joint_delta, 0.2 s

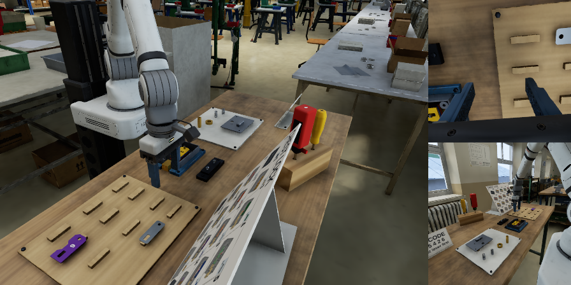R joints 36 31 105 0 44 -36, 483 -305 66, -1 1 -100, -1 -100 -1, 69. Torso joints 508. Base. Camera 843 -729 490, -40 75 -52, 87 48 2

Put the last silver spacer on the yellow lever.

R532568373495555472500
